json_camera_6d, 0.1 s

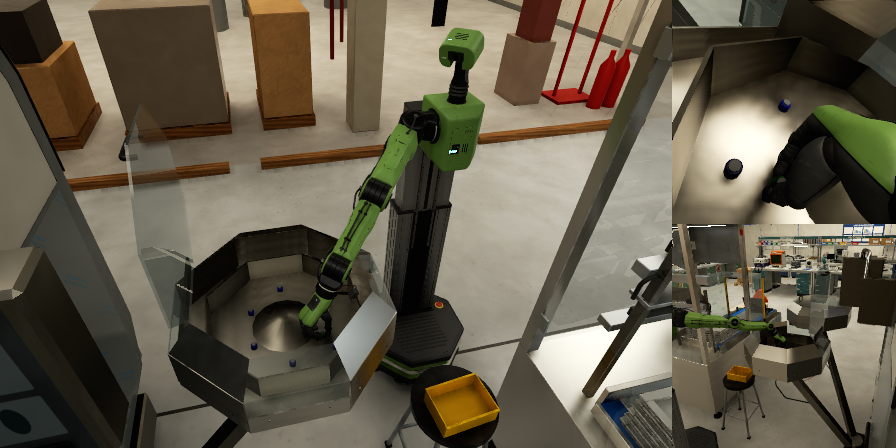R -49 329 1246, 15 80 58, -83 42 -36, 11, tips 20 22 126, 20 47 120, 5 48 119, -10 42 110. Camera 2072, 0 -79 -61
{"arm": {"position": [-0.049, 0.329, 1.246], "rotation": [0.534, 0.432, -0.727, -0.833, 0.416, -0.364], "gripper": 0.011, "thumb": [0.020, 0.022, 0.126], "index": [0.020, 0.047, 0.120], "middle": [0.005, 0.048, 0.119], "ring": [-0.010, 0.042, 0.110]}}

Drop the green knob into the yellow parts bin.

{"arm": {"position": [-0.049, 0.318, 1.238], "rotation": [0.532, 0.437, -0.725, -0.831, 0.434, -0.348], "gripper": 0.000, "thumb": [0.019, 0.030, 0.125], "index": [0.020, 0.043, 0.118], "middle": [0.005, 0.045, 0.117], "ring": [-0.010, 0.042, 0.110]}}
